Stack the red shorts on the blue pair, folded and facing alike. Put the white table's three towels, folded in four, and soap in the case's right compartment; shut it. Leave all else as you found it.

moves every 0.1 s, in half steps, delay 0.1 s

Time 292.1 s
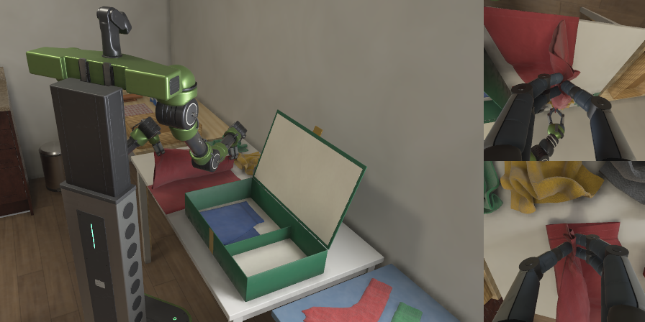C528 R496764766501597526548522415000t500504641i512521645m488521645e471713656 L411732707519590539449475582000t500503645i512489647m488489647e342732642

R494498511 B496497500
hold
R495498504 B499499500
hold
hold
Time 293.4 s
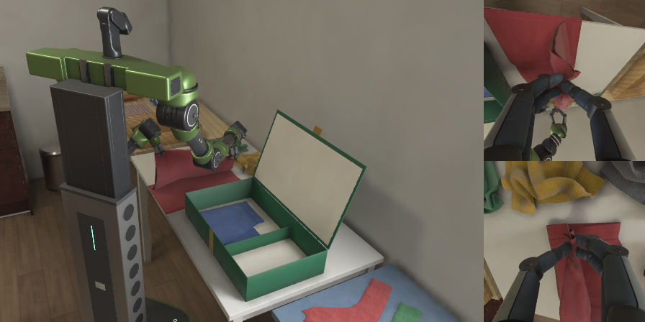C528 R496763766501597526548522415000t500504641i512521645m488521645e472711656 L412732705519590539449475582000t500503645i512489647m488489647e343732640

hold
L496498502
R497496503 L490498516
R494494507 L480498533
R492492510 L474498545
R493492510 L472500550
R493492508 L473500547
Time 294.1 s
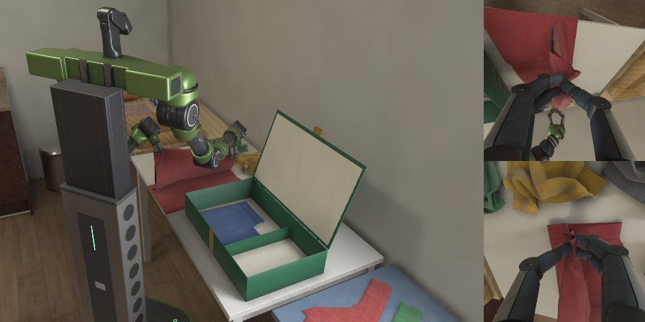C528 R495763767501597526548522415000t500504641i512521645m488521645e472711657 L409732709519590539449476583000t500503645i512489647m488489646e343732639

R494492507 L476500544
R495494504 L478500539
R495494504 L480500533
R497496503 L483500530
R497496503 L483500525
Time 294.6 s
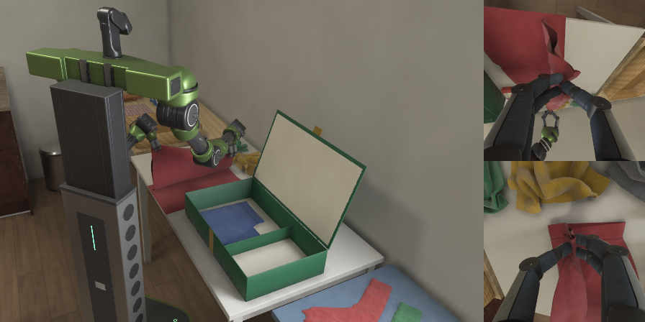C528 R494762769501597526548522415000t500504641i512521645m488521645e472710658 L405732718519590538449476583000t500503645i512489647m488489646e344732639

L487500519502500499500
L489502514
L494506505503500501500
R500502496 L499514498502500504500
R502508490 L504528485501500506500
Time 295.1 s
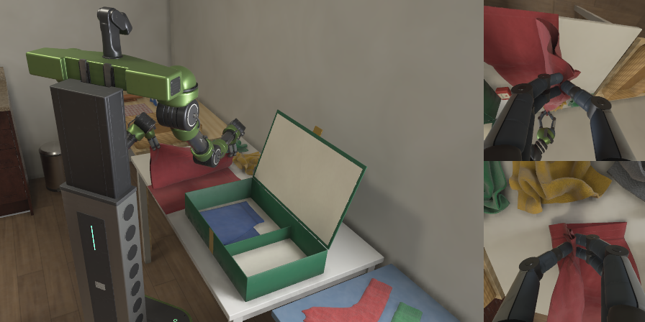C528 R494762770501597526548522415000t500504641i512521645m488521645e472709659 L402733723519590539449475582000t500503645i512489647m488489646e344732639

R505516487 L507542477501498506500
R508518483 L511548471501498506500
R510518482503500501500 L514546467501498506500
R509516481504500505500 L517542466
R509516481506500504500 L518540463500498504500
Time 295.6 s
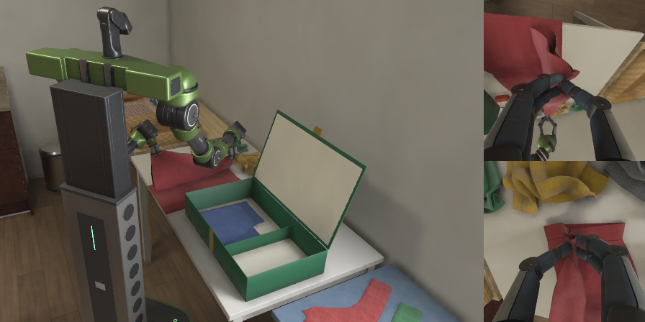C528 R495765767501597526548523415000t500504641i512521645m488521645e472710657 L404741719515591540450472582000t500503645i512489647m488489646e341732637

R509514481507500506500 L521538460500500504500
R509514481507498506500 L524538456501500506500
R509514481507498506500 L525536453501500506500
R509514481505500506500 L524536452499498507500
R509512481505500506500 L524534452
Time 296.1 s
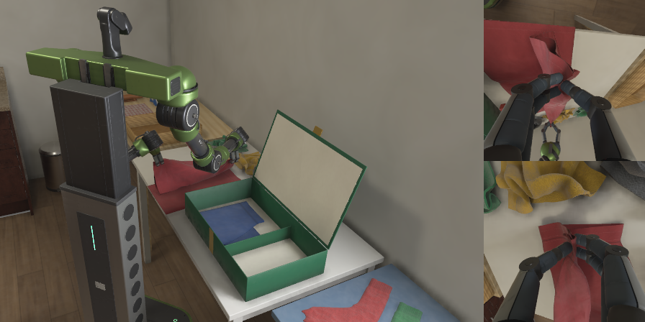C528 R497768764497595530548528417000t500504641i512520645m488521645e473713653 L408749711511591540450470581000t500503645i512489647m488489646e338732637

R510512480506500504500 L526534451498498505500
R510514480506498504500 L526534451501498506500
R509514481507500506500 L527534453501500506500
R509512481507500506500 L525534453501500506500
R507514481507500506500 L522534457498500505500
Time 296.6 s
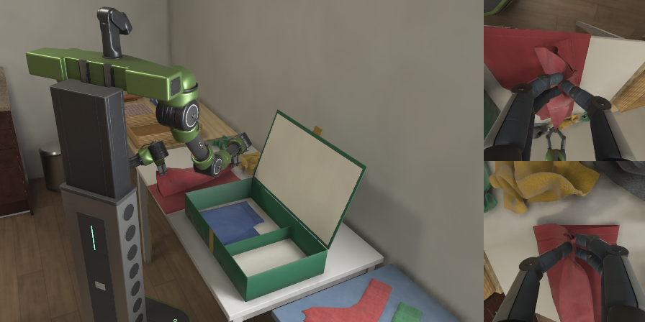C528 R499771760493594534547533418000t500504641i512520645m488521645e474716649 L414757701506591540451468581000t500503645i512489647m488489646e339732639

R510514482505498506500 L522534457498498505500
R508514483505498506500 L521534460498498505500
R507512486505498506500 L521534460498498505500
R506512484505500506500 L520534462496498506500
R507512486505500506500 L518532463496498506500
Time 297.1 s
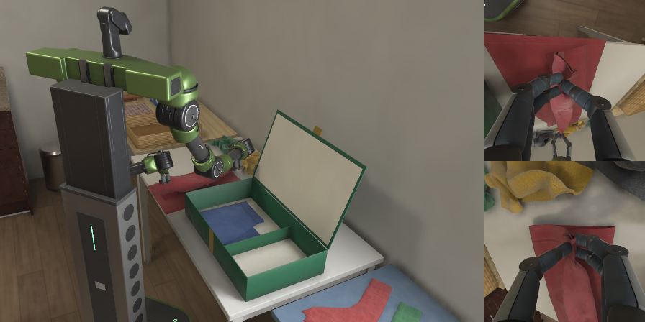C528 R501774757489592538546538420000t500504641i512520645m488521645e475717646 L418763693503592540451466580000t500503645i512489647m488489646e342732641

R506512484505500506500 L518532463496500506500
R505512487504498505500 L517530466498500505500
R505512487504498505500 L517530466498500505500
R505512487503498505500 L514530469498498505500
R505512487503500505500 L515530471498498505500
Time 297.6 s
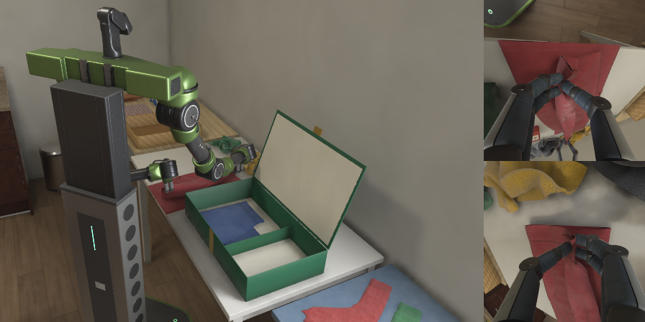C528 R502777755485590541545543422000t500504641i512520645m488521645e476718645 L423771685498592538452465581000t500503645i512489647m488489646e346733642

R504512489504500505500 L513528472497498503500
R504512489504500505500 L512528474497500503500
R504512489 L511526475496500502500
R504512489503500503500 L510526478496500502500
R504514489 L508526479496500500500
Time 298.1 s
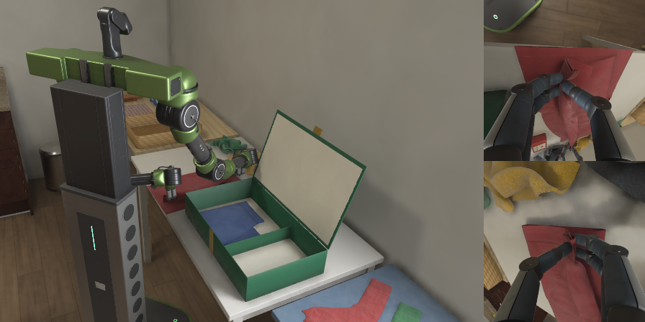C528 R504780752481588543543547423000t500504641i512520645m488521645e477718644 L426777680495593537453465581000t500503645i512489647m488489646e351733642

R503514488503500501500 L508528479496500500500
R503516488503500501500 L509528481496500500500
R504516489503500503500 L510526482496500500500
R505512491 L508518488
hold
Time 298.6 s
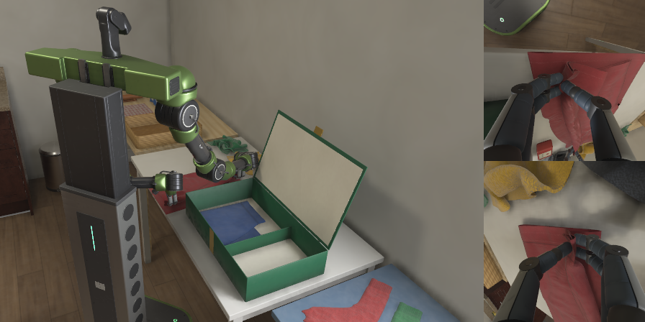C528 R504783751481587545543549424000t500504641i512520645m488521645e478718643 L427782676494594534452467582000t500503645i512489647m488489646e353732642

L503502497
hold
hold
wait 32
R500500496494500496500t500514490i500483494m500483494 L501498497497500499500t500477484i500520490m500519490
R500500496486500493500t500494499i500494498m500494498 L500498496495500498500t500497495i500504497m500504497
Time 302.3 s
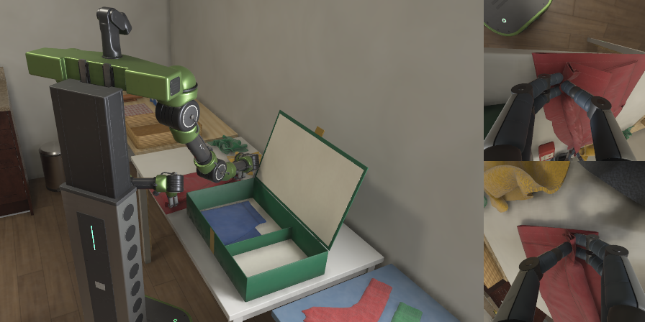C528 R505784751480587546543550424000t500504641i512520645m488521645e478718643 L428784675495594533453468582000t500503645i512490647m488489646e353732642

R503496497480500490500t500474504i500506501m500506501 L502498495493500499500t500519500i500488500m500488500
R501494497475500489500t500468504i500510501m500510501 L502496495490500498500t500525501i500482501m500482501
R498494496472500487500t500467504i500513502m500512502 L500496496488500499500t500527501i500479501m500480501
R498494496469500486500t500483501i500507501m500507501 L500496496486500498500t500515500i500489500m500489500
R500492496466500485500t500494500 L500498496486500498500t500505500m500496500
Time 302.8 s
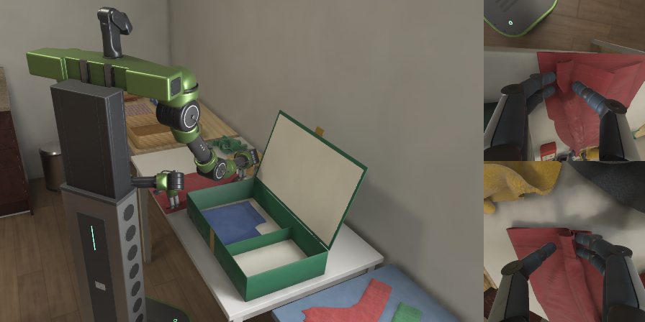C528 R505784749484592535545538419030t500479645i512525646m488526646e478717645 L429784674495596529452472583025t500521645i512479647m488478647e353732642

R500494496466500485500t500501500 L502496495485500496500t500499500
R502494495466500485500 L502496495488500497500i500501500m500501500
R500496496469500486500 L500498496488500497500
R500496496474500488500 L500498496490500498500
R498496496478500490500 L500498496490500498500
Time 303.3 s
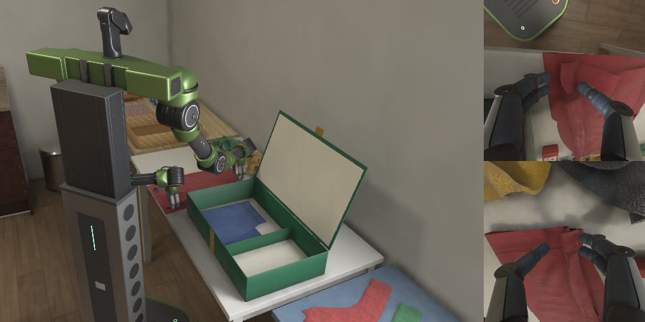C528 R506784748495599510548511413044t500469645i512530647m488530647e477712652 L429784673497598519452482586041t500529645i512472646m488472647e353732642

R498496496486500493500
hold
R499498498
hold
hold
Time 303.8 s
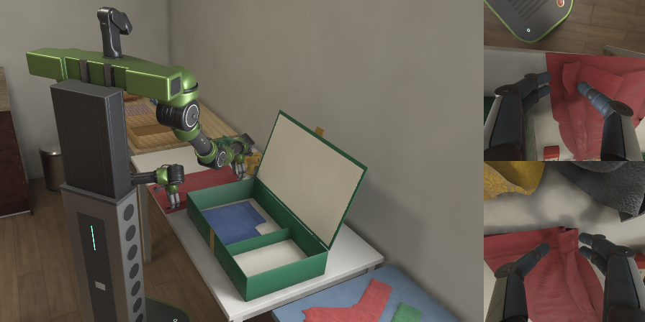C528 R506784748500600500548500412044t500469645i512530647m488530647e477710656 L430783673498599514452487587040t500529645i512472646m488472647e353732642

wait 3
R500498496495500498500 L500502496498500496500
R503500492490500493500 L501506493496502491500
R504500489485500491500 L502510490496502486500
R505500487484500490500 L501510488495502485500
R504500485483500492500 L503508488496500486500
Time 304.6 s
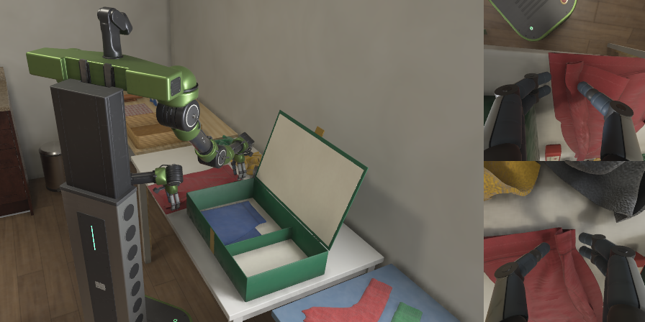C528 R507784747503600495548494413044t500469645i512530647m488530647e477709657 L430785672503599512452490587040t500529645i512472646m488472647e351733642

R505500482485500491500 L504504485496500486500
R507498481489500494500 L506502484
R508500479491502495500 L507502481497500493500
R510500478494500496500 L508500479497502495500
R511500477 L510500478497502495500
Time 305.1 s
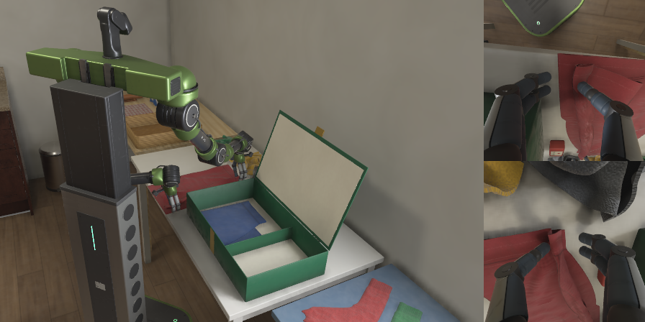C528 R508784743507599486548484413044t500469645i512530647m488530647e477707659 L431786669510599510451496587040t500529645i512472646m488472647e348733642

R511498477497500497500 L510500478499502494500
R511498475495500498500 L510500478499500494500
R509498476494500496500 L510500478497500495500
R508498479494500496500 L510498478497500495500
R508498479 L509498481500500496500
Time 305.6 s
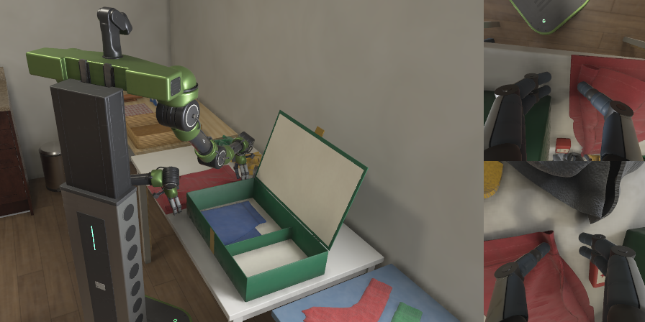C528 R511784738510598483547480414044t500469645i512530647m488530647e477709657 L434786664514599509452499588040t500529645i512472646m488472647e348733642

R509496481497500497500 L507496481500500496500
R508494483497500497500 L506496484503500497500
R506494484 L504494485
R506494484497500497500 L505494487501500497500
R505494487 L504494489501500497500
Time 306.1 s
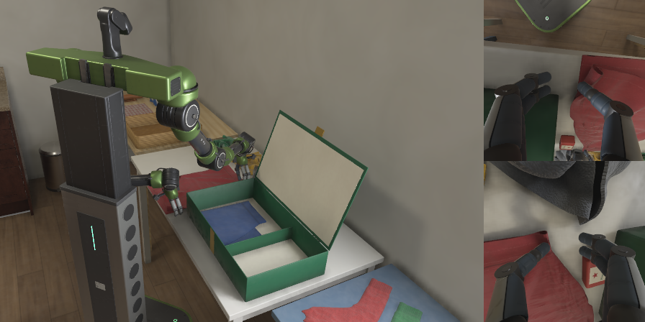C528 R513784735511597480547477415044t500469645i512530647m488530647e477711655 L436785661517598510452500588040t500529645i512472646m488472647e349733642

R504496489497500499500 L503496492
L500498496501500497500
hold
hold
R497496499
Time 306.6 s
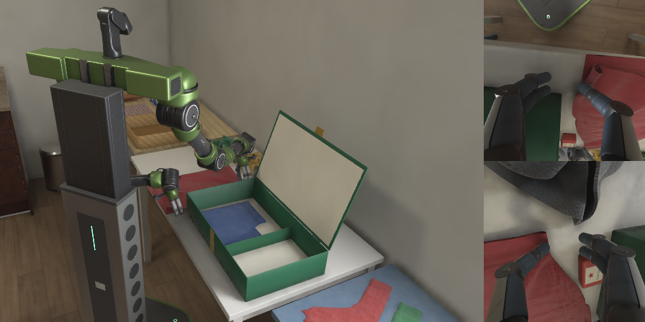C528 R514784733512597479547476415044t500469645i512530647m488530647e477711654 L437785660518598510452500588040t500529645i512472646m488472647e349733642

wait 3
R497498499
hold
hold
R494474501503500501500t500492500i500509500m500508500 L496472502501502502500t500509500i500491500m500491500
R490448502505500502500t500487500i500513500m500513500 L495446504499504503500t500515500i500485500m500485500
R487428501506500504500 L493424510499506503500
